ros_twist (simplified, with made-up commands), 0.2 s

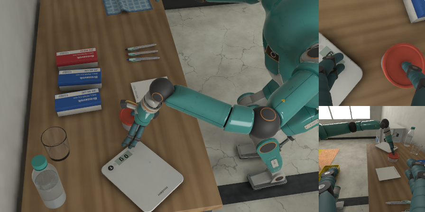R 492 -168 1024, 8 94 -32, 100 -7 5, 126, tips 0 -75 146, 12 74 147, -12 74 147. L 724 261 810, 41 -17 -90, -26 -96 7, 112, tips 0 67 144, 12 -62 147, -12 -62 147. Camera 756 1033 1785, -11 -66 -75, -99 16 0

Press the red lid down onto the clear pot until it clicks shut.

right_twist: {linear: {x: 0.000, y: 0.000, z: 0.000}, angular: {x: 0.00, y: 0.00, z: 0.00}}
right_gripper: {position: 0.126}
right_thumb: {thumb_x: 0.000, thumb_y: 0.000, thumb_z: 0.000}
right_index: {index_x: 0.000, index_y: 0.000, index_z: 0.000}
right_middle: {middle_x: 0.000, middle_y: 0.000, middle_z: 0.000}
left_twist: {linear: {x: 0.001, y: 0.001, z: 0.020}, angular: {x: -0.03, y: -0.02, z: -0.05}}
left_gripper: {position: 0.097}
left_thumb: {thumb_x: 0.000, thumb_y: 0.010, thumb_z: 0.006}
left_index: {index_x: 0.000, index_y: -0.013, index_z: 0.000}
left_middle: {middle_x: 0.000, middle_y: -0.013, middle_z: 0.000}
